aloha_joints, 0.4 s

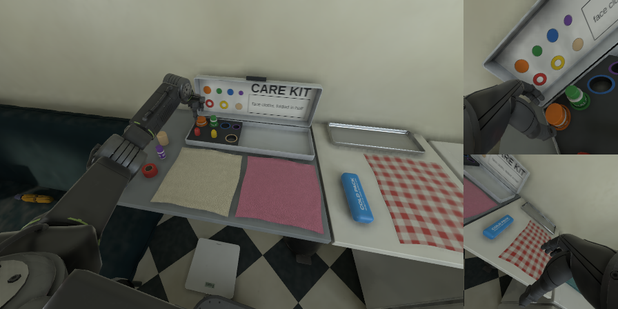R joints -65 69 92 127 88 -80 17, 351 -441 220, 0 0 -100, 100 0 0, 81, tips 13 -10 103, 18 89 104, 3 90 105, -11 90 102, -24 88 86. L joints 64 31 -37 52 40 -63 12, 728 342 81, 7 1 -100, -99 -10 -7, 50, tips 12 -8 105, 20 -71 106, 5 -70 106, -8 -34 55, -18 -32 49. Torso joints 691. Base. Head 16 46. Camera 131 21 512, 67 19 -72, 28 -96 0
[1.124, 0.536, -0.654, 0.903, 0.693, -1.093, 0.217, 0.62, 0.012, -0.008, 0.105, 0.020, -0.071, 0.106, 0.005, -0.070, 0.106, -0.008, -0.034, 0.055, -0.018, -0.032, 0.049, -1.131, 1.206, 1.609, 2.223, 1.537, -1.403, 0.291, 1.00, 0.013, -0.010, 0.103, 0.018, 0.089, 0.104, 0.003, 0.090, 0.105, -0.011, 0.090, 0.102, -0.024, 0.088, 0.086, 0.691, 0.000, 0.000, 0.000, 0.280, 0.802]

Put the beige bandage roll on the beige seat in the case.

[0.914, 0.870, -0.582, 1.337, 0.854, -1.185, 0.286, 0.59, 0.012, -0.009, 0.105, 0.020, -0.069, 0.106, 0.005, -0.069, 0.106, -0.008, -0.034, 0.055, -0.018, -0.033, 0.050, -1.130, 1.208, 1.611, 2.221, 1.538, -1.406, 0.291, 1.00, 0.013, -0.010, 0.103, 0.018, 0.089, 0.104, 0.003, 0.090, 0.105, -0.011, 0.090, 0.102, -0.024, 0.088, 0.086, 0.690, 0.000, 0.000, 0.000, 0.277, 0.801]
